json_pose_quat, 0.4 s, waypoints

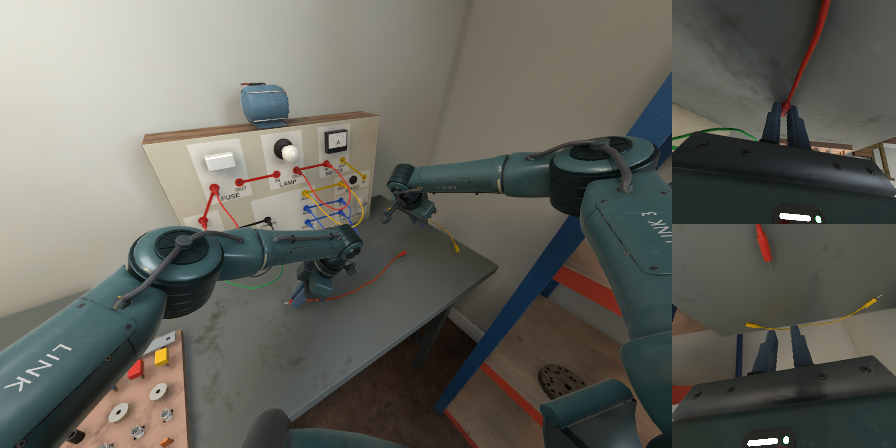R 603 -405 111, 24 -53 -81, 92 40 1, 20. L 480 -10 22, 4 58 -81, -100 8 0, 10. Base. Head -14 35. Camera 115 -21 500, 79 -20 -57, -24 -97 0
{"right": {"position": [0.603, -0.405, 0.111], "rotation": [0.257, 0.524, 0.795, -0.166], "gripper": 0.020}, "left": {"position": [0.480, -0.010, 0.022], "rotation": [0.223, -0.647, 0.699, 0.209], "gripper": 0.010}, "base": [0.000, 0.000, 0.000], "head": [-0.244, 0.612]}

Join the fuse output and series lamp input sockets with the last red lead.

{"right": {"position": [0.595, -0.388, 0.099], "rotation": [0.258, 0.524, 0.795, -0.165]}, "left": {"position": [0.482, -0.026, 0.069], "rotation": [0.241, -0.579, 0.756, 0.187], "gripper": 0.000}, "base": [-0.001, 0.000, 0.000], "head": [-0.246, 0.611]}
